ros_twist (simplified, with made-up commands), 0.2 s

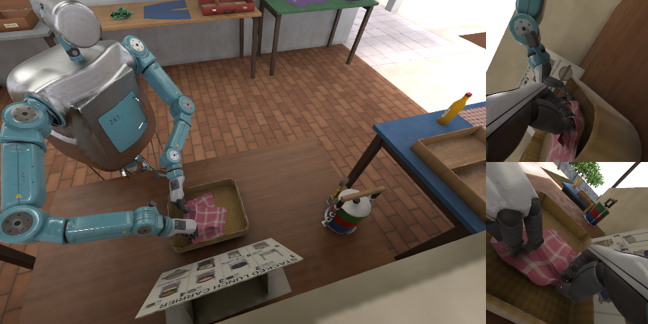R 536 -268 829, 0 0 -100, 88 48 0, 0, tips 16 34 124, 22 48 125, 3 46 125. L 471 -184 835, 41 -18 -89, -46 80 -38, 0, tips 14 -37 126, 21 -50 125, 6 -53 127. Base. Camera 824 -481 1664, -21 58 -79, 94 35 1

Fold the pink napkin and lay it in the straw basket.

right_twist: {linear: {x: 0.000, y: 0.000, z: 0.000}, angular: {x: 0.00, y: 0.00, z: 0.00}}
right_gripper: {position: 0.000}
right_thumb: {thumb_x: 0.000, thumb_y: 0.000, thumb_z: 0.000}
right_index: {index_x: 0.000, index_y: 0.000, index_z: 0.000}
right_middle: {middle_x: 0.000, middle_y: 0.000, middle_z: 0.000}
left_twist: {linear: {x: -0.030, y: -0.022, z: 0.000}, angular: {x: 0.00, y: 0.00, z: 0.00}}
left_gripper: {position: 0.000}
left_thumb: {thumb_x: 0.000, thumb_y: 0.000, thumb_z: 0.000}
left_index: {index_x: 0.000, index_y: 0.000, index_z: 0.000}
left_middle: {middle_x: 0.000, middle_y: 0.000, middle_z: 0.000}
cmd_vel: {linear: {x: 0.000, y: 0.000}, angular: {z: 0.00}}
